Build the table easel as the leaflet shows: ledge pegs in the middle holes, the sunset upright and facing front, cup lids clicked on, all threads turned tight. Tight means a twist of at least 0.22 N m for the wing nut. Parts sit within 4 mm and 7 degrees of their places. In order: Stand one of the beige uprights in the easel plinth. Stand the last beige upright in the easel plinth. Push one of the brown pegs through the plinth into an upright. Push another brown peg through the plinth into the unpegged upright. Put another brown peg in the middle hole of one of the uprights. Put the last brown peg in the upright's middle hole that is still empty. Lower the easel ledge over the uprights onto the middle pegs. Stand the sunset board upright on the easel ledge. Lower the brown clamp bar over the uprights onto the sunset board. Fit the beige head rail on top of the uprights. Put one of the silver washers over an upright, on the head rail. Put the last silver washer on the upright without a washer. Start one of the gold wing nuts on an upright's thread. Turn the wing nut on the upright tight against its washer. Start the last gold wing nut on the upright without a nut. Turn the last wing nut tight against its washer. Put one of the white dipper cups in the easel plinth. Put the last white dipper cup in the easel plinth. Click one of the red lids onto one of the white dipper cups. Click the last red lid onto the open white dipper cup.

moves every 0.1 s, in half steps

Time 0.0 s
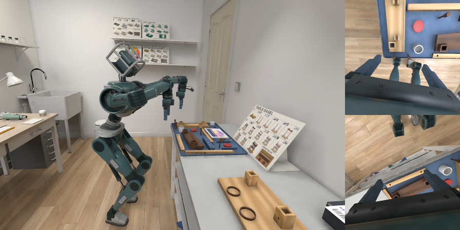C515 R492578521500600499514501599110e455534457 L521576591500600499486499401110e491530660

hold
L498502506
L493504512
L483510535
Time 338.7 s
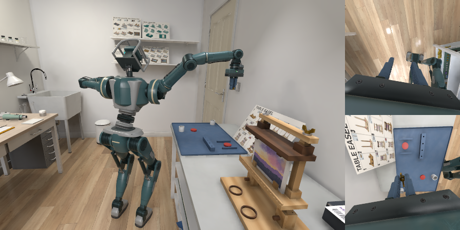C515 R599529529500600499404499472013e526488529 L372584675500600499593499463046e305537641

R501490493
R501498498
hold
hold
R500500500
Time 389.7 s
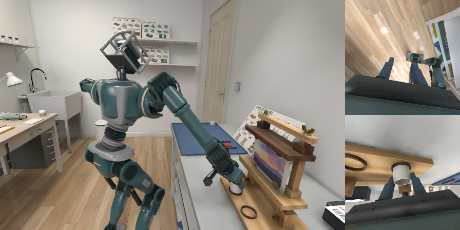C515 R565609395552579531446502584042e489511398 L405584608500600499581499441046e332537592

R503502500500500510500
hold
R500500500
hold
hold
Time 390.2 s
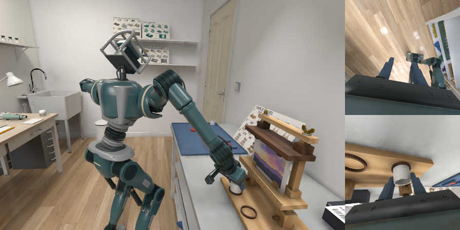C515 R565610395549582531446500584042e492510399 L405584608500600499581500441046e332537592

hold
R500502500
hold
R500504500
hold
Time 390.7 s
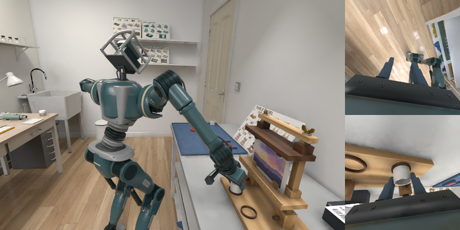C515 R565610395549581531446500584042e492510399 L405584608500600499581499441046e332537592

R502502501500500500518
hold
hold
hold
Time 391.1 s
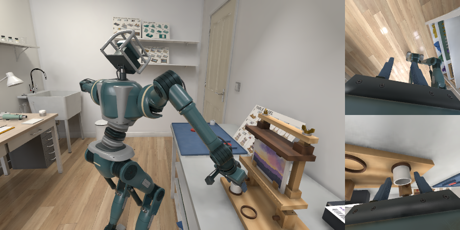C515 R566610395549581531446500584060e492510399 L405584608500600499581499441046e332537592

R498500499
R497498498
R495492496
R489480494
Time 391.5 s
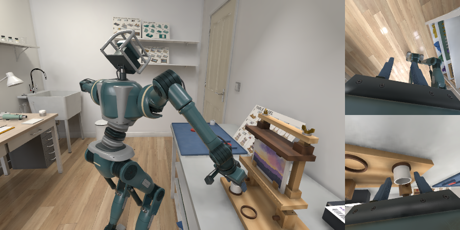C515 R565609394549581531446500584060e492510399 L405584608500600499581500441046e332537592

R483470489
R478466485
R480468487
R486478492
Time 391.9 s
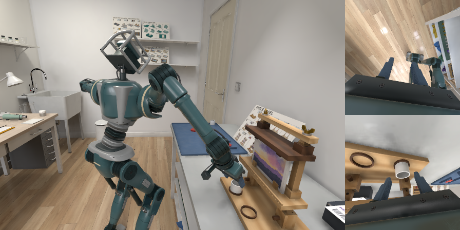C515 R561602391549582531446500584060e488505401 L405584608500600499581500441046e332537592

R492488497
Re506492505
R498498499
hold
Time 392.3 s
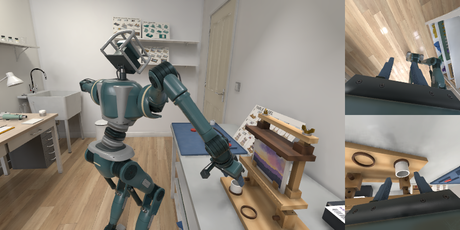C515 R560601391549581531446500584060e488503402 L405584608500600499581500441046e332537592

hold
hold
R501500508500498500506
R500498520
R498494544500498500500
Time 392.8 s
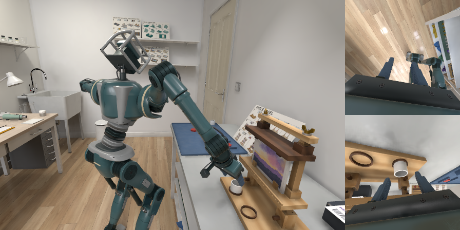C515 R560601393549581532445500584066e488502402 L405584608500600499581500441046e332537592

R497490569500496500500e510464523
R496486589500492500500e526450538
R498486600500492500500e535448546
R499488604500492500500e535454546
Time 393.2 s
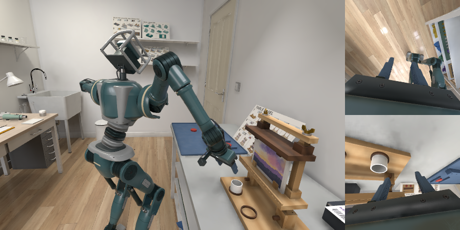C515 R559598411547581534442500581066e492493409 L405584608500600499581500441046e332537592

R503490602500492500500e533464542
R515492601500492500500e528478530
R529496599502492501500e528492517
R537500598502492501500
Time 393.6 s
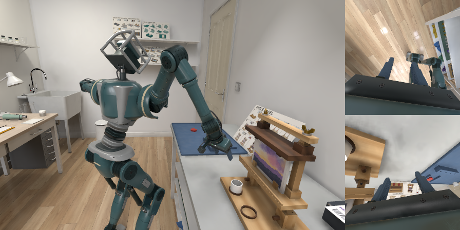C515 R562597433545582536437500578066e499488416 L405584608500600499581500441046e332537592

R541502596500492500500
R541500596500492500500
R542500595500492500500
R544502596500492500500
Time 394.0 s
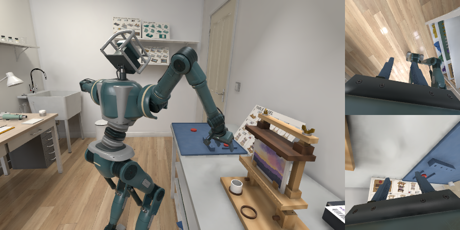C515 R572597454542582538432500574066e509489420 L405584608500600499581500441046e332537592

R545502594500494500500
R549502592501494498500
R555504589501494498500
R562508582500494500500
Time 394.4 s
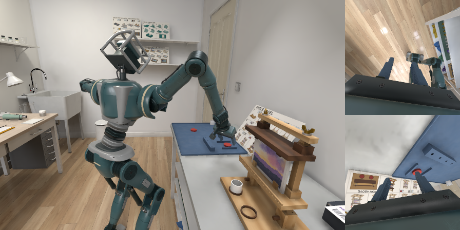C515 R582598474540582540429500570066e523492429 L405584608500600499581500441046e332537592

R568510579500494500500
R569510577501494498500
R570508576501494498500
R573508575500494500500
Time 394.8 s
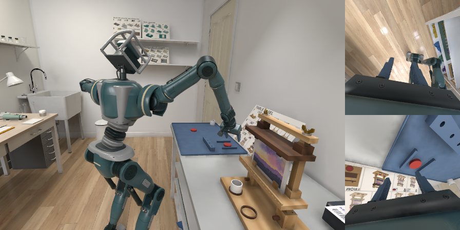C515 R595600489539582542426500568066e536495447 L405584608500600499581500441046e332537592

R570510576500494500500
R562510570500494500500
R554506558501496498500
R537502540501496498500
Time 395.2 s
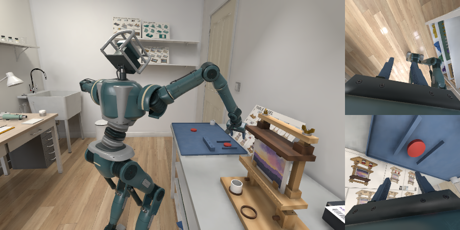C515 R611603506536583543424500565066e544500467 L405584608500600499581500441046e332537592

R521500522
R510498510
hold
hold
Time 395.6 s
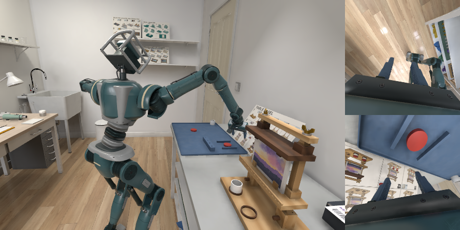C515 R613603509536582544423500564066e545502470 L405584608500600499581499441046e332537592

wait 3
R501500498
R502500497
hold
hold
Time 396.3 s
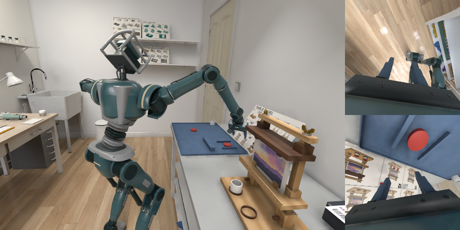C515 R614603509536582544423500564066e545502470 L405584608500600499581499441046e332537592

hold
B503502502
B511509508
R499500502 B522517517
B532524525
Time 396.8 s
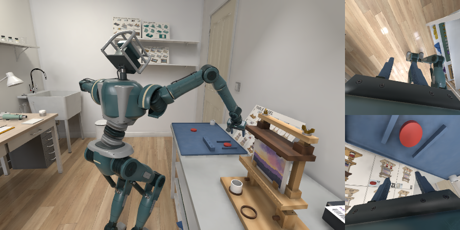C515 R613603519535582545421500562066e545502479 L402584612500600499582500443046e329537596

R499500504 B537529529
B538530529
B535527527
B528522522
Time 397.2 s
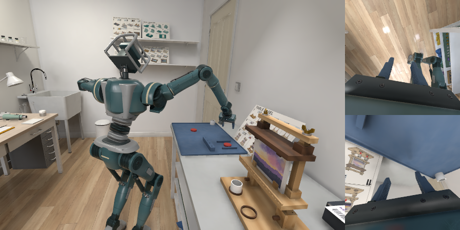C515 R609603556531582547416500555066e545502510 L390584631500600499587499451046e319537607

B518514514
B508506506
B509505507
B520511514
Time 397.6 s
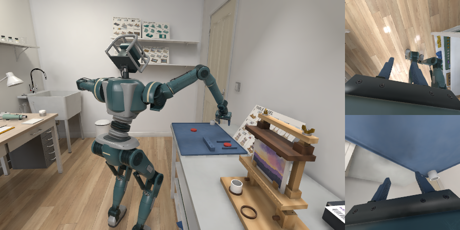C515 R607603569530582548415500552066e544502521 L386584637500600499589500454046e315537611

B535519523
B544524529
B546526531
B542524528
